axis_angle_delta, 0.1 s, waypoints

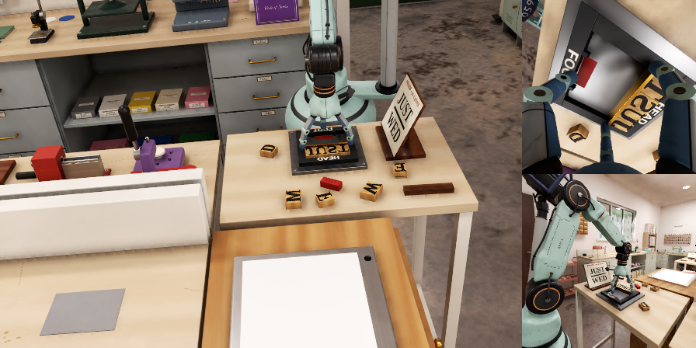R 348 42 46, -10 -3 -99, 97 21 -10, 121, tips 0 -59 149, 67 30 148, -68 31 148. Base. Camera 1793 238 904, -80 -22 -55, -20 97 -10

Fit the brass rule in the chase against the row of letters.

position: -0.1 0.0 0.0; rotation: 0.15 0.06 -0.99 0.9; gripper: 14.2; thumb: 0.0 -2.4 -0.3; index: 0.7 1.2 -0.2; middle: -0.6 1.1 -0.3
base: 0.0 0.0 0.0
